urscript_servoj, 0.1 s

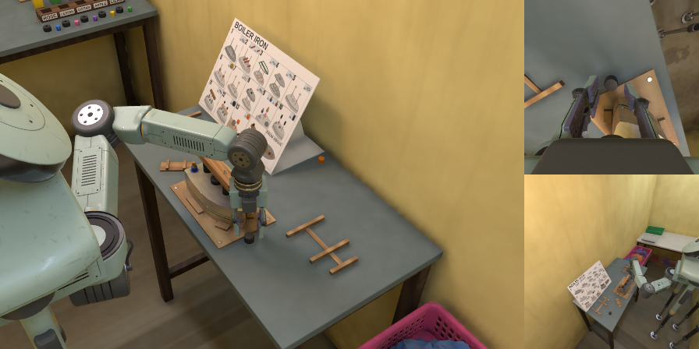R joints -72 105 77 126 71 92 -117, 596 39 45, 0 1 -100, -87 49 0, 42. Torso joints 604. Base. Camera 122 -726 1023, 41 62 -67, 83 -55 0
servoj([-1.2483, 1.8249, 1.3500, 2.1983, 1.2413, 1.6021, -2.0430])
rq_move(165)
set_torso([0.604])
set_base([0.000, 0.000, 0.0000])

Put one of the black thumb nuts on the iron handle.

servoj([-1.2470, 1.8061, 1.3929, 2.2166, 1.2824, 1.5754, -2.0508])
set_base([0.000, 0.000, -0.0002])
